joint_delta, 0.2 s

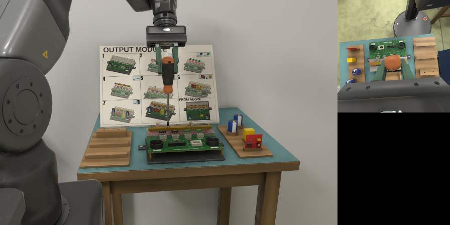R joints 27 45 67 -10 93 160, 458 -313 225, -45 3 -89, 8 100 0, 32. Torso joints 455. Base. Camera -345 -162 360, 94 -18 -30, -19 -98 0

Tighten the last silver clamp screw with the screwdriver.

R502500505503492509468 B500500500
